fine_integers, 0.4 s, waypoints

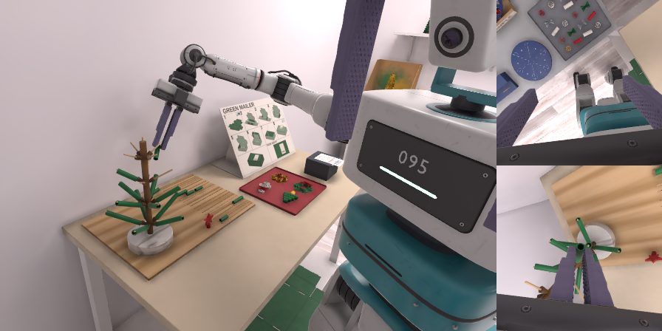R 425 -541 258, 43 23 -87, -90 9 -42, 11. L 353 121 502, 0 0 -100, 0 -100 0, 128. Base. Camera 544 249 581, -41 -80 -43, -91 42 8
42546,-54127,25791,-18334,19076,-1903,1121,35263,12140,50216,-31410,2,-11,12800,0,0,0

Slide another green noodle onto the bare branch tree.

44298,-53935,27091,-19325,18584,-2557,22,35245,12147,50230,-31416,3,0,12800,-2,-3,1
